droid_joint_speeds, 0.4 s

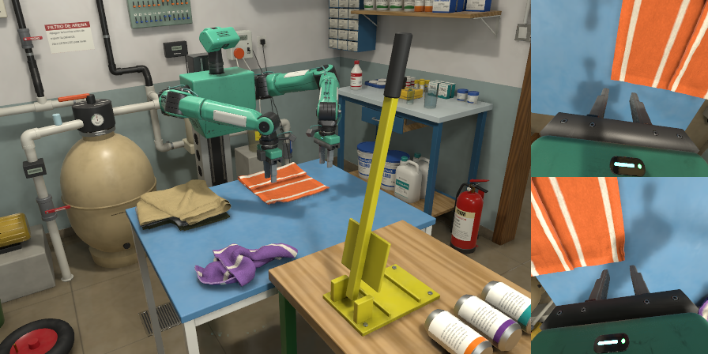R joints 103 13 -112 59 -69 81 -48, 748 -97 937, 0 0 -100, 100 -1 0, 38. L joints 104 21 -113 63 111 -79 -52, 749 156 935, 1 -3 -100, -100 0 -1, 40. Torso joints 555. Base. Camera 2032 -775 1586, -81 42 -41, 48 88 -5

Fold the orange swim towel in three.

[-0.09, 0.04, -0.03, 0.12, -0.07, -0.13, 0.08, 0.62, -0.11, -0.02, -0.02, 0.04, -0.10, 0.09, 0.08, 0.61, 0.000, 0.000, 0.000, 0.000]
